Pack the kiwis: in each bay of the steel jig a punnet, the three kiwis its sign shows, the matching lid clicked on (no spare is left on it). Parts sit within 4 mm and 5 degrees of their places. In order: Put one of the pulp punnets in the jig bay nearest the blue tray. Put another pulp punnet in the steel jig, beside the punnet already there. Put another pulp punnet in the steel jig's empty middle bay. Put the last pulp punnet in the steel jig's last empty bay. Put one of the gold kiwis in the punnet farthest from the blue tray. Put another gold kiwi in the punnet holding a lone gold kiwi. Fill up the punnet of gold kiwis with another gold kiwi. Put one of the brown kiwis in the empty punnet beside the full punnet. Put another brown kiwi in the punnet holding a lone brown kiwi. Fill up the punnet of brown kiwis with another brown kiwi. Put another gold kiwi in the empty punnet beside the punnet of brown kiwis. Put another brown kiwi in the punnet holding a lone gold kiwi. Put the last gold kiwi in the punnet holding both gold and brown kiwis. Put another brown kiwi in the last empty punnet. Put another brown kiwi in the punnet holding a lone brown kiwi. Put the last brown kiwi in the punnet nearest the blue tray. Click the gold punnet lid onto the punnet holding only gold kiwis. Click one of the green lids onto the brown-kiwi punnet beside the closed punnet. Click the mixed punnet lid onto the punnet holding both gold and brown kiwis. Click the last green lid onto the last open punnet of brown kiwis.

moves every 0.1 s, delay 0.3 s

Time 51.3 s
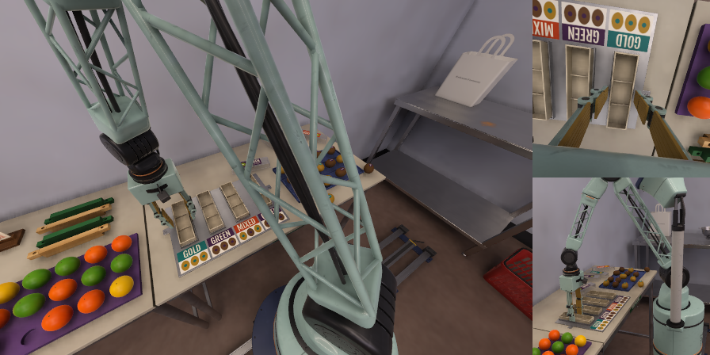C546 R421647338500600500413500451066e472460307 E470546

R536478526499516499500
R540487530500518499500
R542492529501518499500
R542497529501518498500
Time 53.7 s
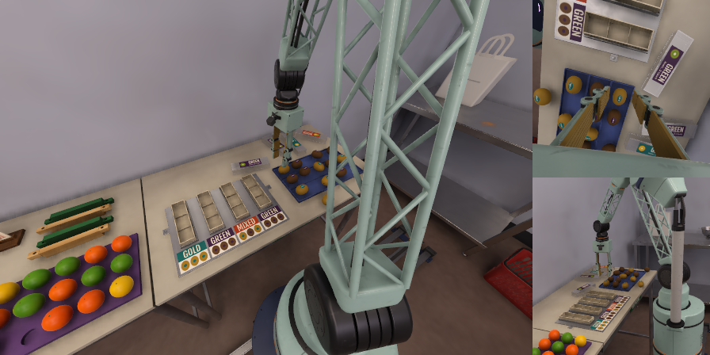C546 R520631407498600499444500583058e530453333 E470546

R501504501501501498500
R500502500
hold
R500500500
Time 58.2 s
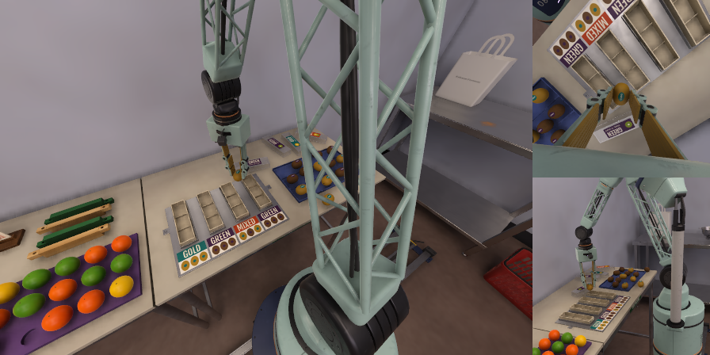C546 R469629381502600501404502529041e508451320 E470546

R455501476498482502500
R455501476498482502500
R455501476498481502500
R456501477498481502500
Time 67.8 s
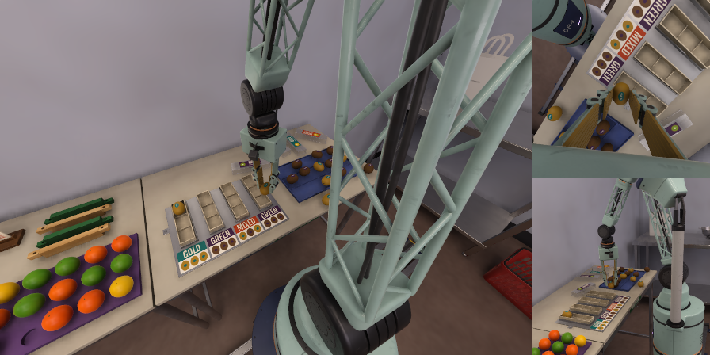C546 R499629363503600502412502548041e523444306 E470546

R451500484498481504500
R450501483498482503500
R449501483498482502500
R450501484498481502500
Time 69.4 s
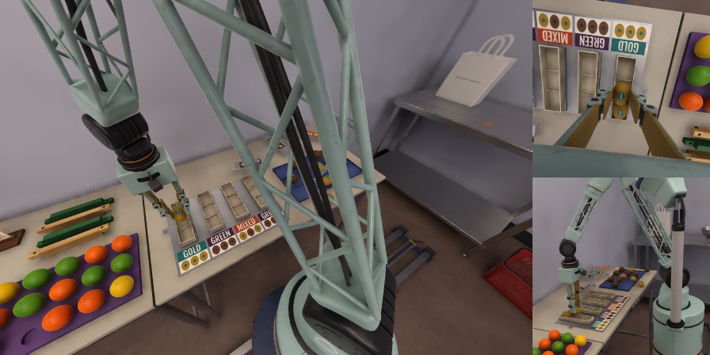C546 R422635338502600501412502452041e479455302 E470546

hold
hold
R499505500
R499510500500499499500
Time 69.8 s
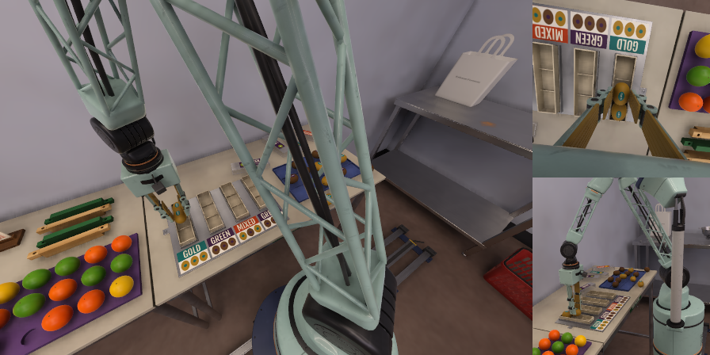C546 R421638338499600500413499451041e478456304 E470546

R499513501
R500511500
R500509500
R500506500500500501516
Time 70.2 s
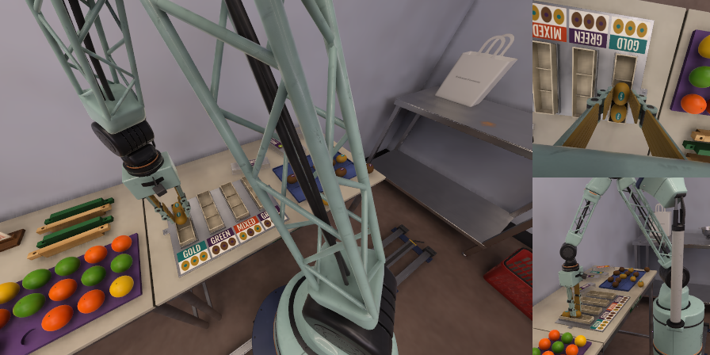C546 R421640338500600500413500451041e476457305 E470546

hold
hold
hold
hold
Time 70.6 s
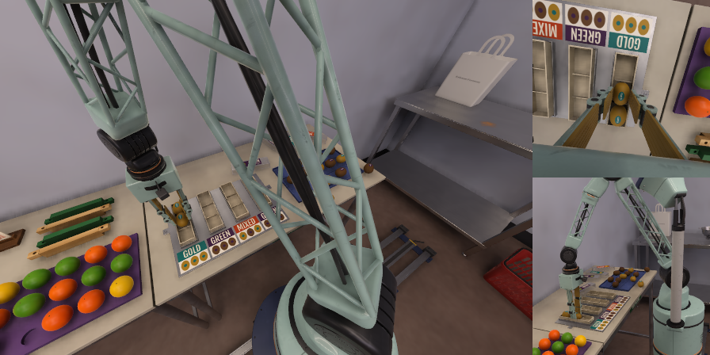C546 R421645338500600500413500450041e473459307 E470546

hold
hold
hold
R500490500
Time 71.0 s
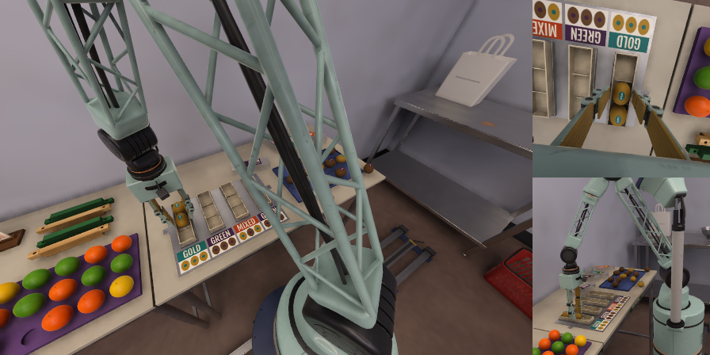C546 R421644338500600500413500450057e473459307 E470546

R502479501
R513469504500503500500
R524467509500506500500
R538474513500509500500
R547486516500511499500
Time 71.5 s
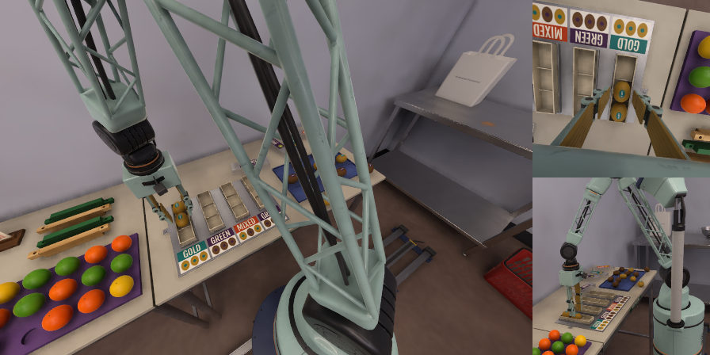C546 R422638338500600500413500451057e476457305 E470546

R552495518500512498500
R552497518500512498500
R552500518500512498500
R553501518501512498500
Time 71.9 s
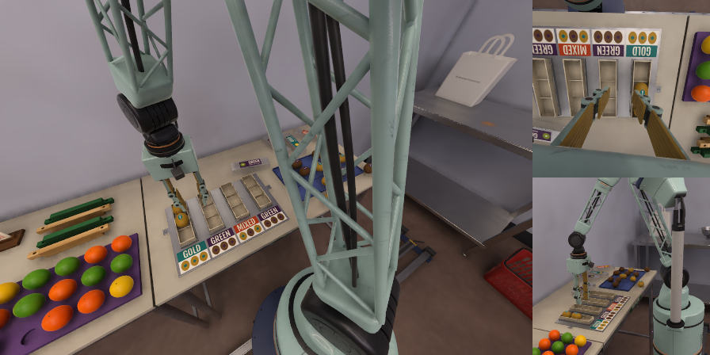C546 R439628344498600500407498464057e493449301 E470546

R552501517501512497500
R552500517501513497500
R552501518501513497500
R553501518501512497500
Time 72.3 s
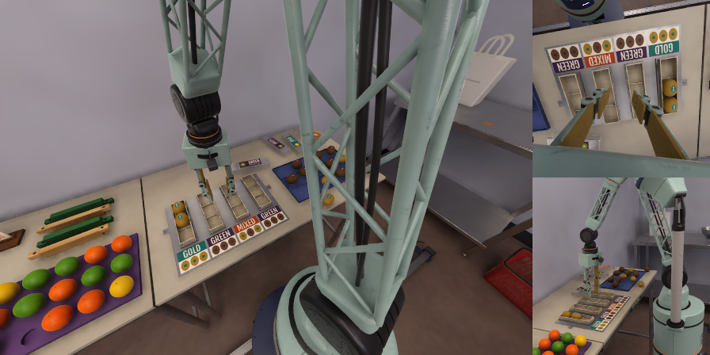C546 R462628352497600499402497482057e506446303 E470546

R553501518501512497500
R553500518501512497500
R552501518501512496500
R553501517501513496500
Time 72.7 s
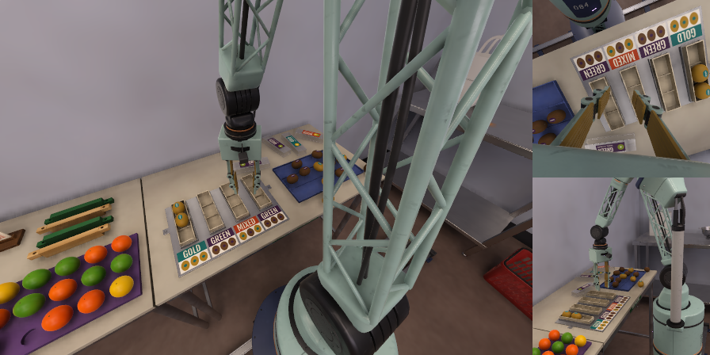C546 R485628360497600499400497501057e517445304 E470546

R553501517501512496500
R553501518500512496500
R552502518500512496500
R552502518501512496500
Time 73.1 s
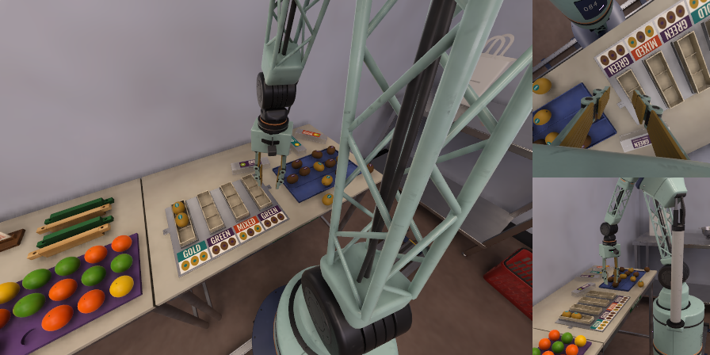C546 R507628368496600500402497520057e527444307 E470546

R553501517501512496500
R553501518500513496500
R553501518500513496500
R553501518500512496500
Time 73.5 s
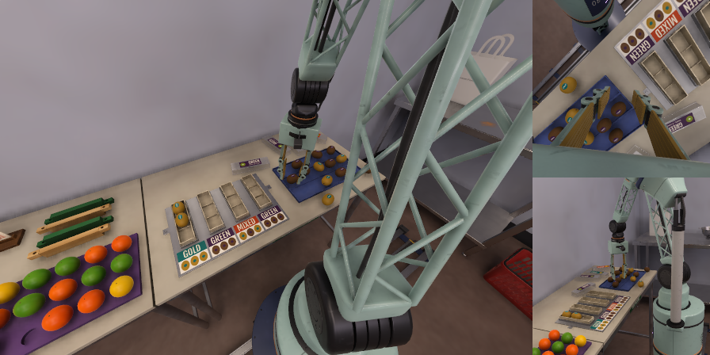C546 R527628375496600499406497535057e536445311 E470546

R553502518501512496500
R551505518501512496500
R546509515500511497500
R538513513500509497500
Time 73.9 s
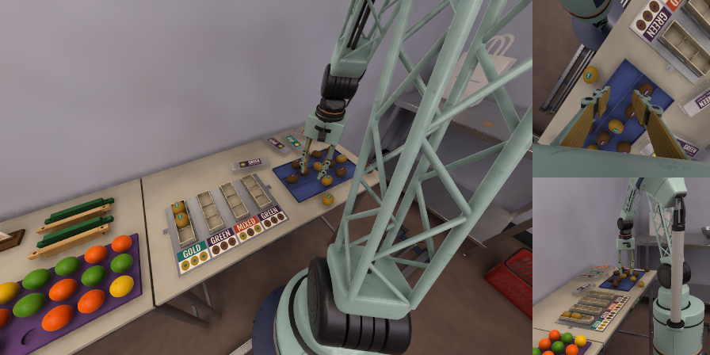C546 R553628384497600499416498554057e546446316 E470546

R525514508
R511513504501502497500
R504509502
R502505501
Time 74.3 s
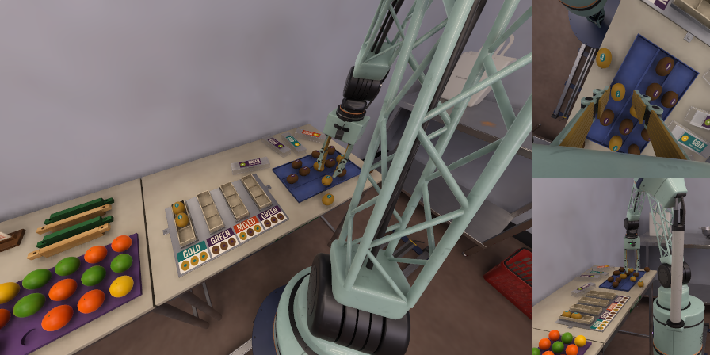C546 R571632390497600500425498566057e555450324 E470546

R500501500500501498500
R500500500
hold
hold
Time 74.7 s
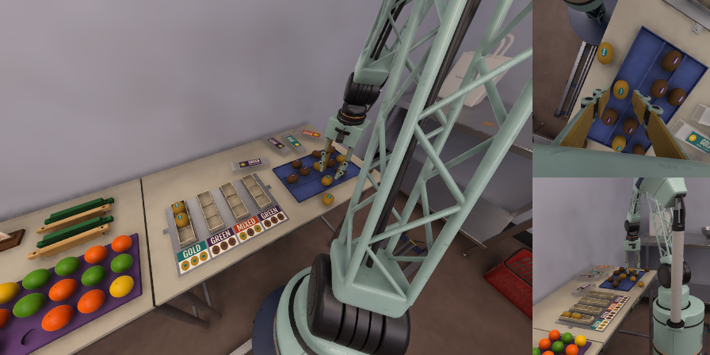C546 R573635391499600500426499567057e557452328 E470546

hold
R500507500
R500515500
R500521500
R500521499
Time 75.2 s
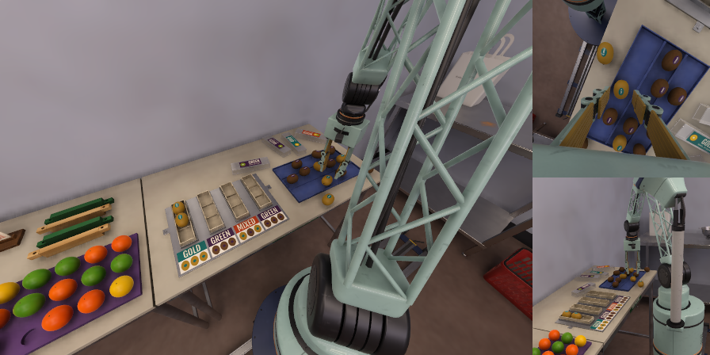C546 R573635391500600500426500567057e557452328 E470546

R500516500
R500510500
R500504500
R500501500
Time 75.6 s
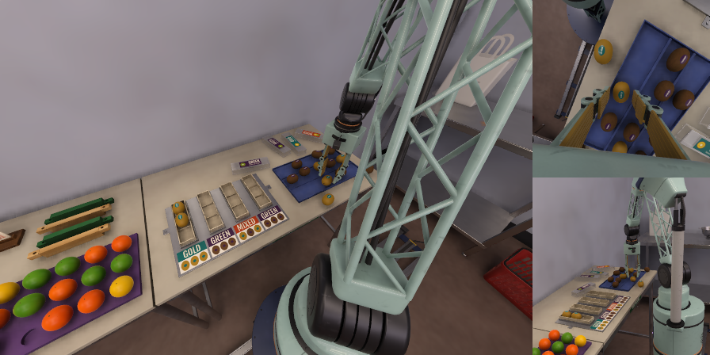C546 R573642391500600500426500567057e559455336 E470546

hold
R500500500500500500482
hold
hold
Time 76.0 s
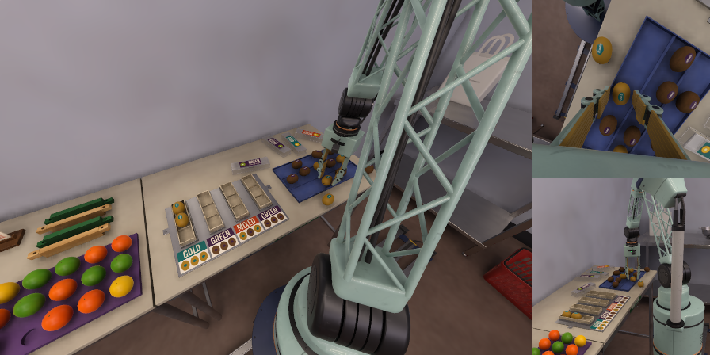C546 R573646391500600500426500567057e559456338 E470546

hold
hold
hold
R500500500500500500496
